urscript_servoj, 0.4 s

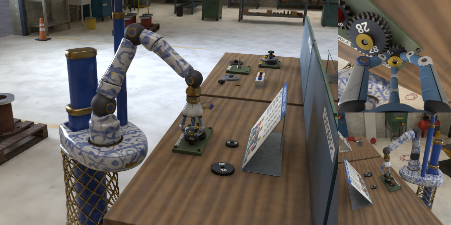R joints -98 25 -59 115 26 55 69, 314 301 934, 0 0 -100, 73 -68 0, 25, tips 0 -20 146, 18 11 145, -19 9 146. Torso joints 489. Base. Camera 1531 -663 1648, -77 53 -37, 56 83 1
servoj([-1.7126, 0.4334, -1.0213, 2.0037, 0.4579, 0.9540, 1.2061])
rq_move(210)
set_thumb([0.000, -0.020, 0.146])
set_index([0.018, 0.011, 0.145])
set_middle([-0.019, 0.009, 0.146])
set_torso([0.489])
set_base([0.000, 0.000, 0.0000])

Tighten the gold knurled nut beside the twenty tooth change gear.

servoj([-1.8506, 0.5715, -1.2475, 2.0008, 0.6439, 1.0414, 2.0236])
rq_move(236)
set_thumb([0.000, -0.008, 0.141])
set_index([0.004, 0.003, 0.138])
set_middle([-0.003, 0.001, 0.138])
set_base([0.000, 0.000, -0.0002])
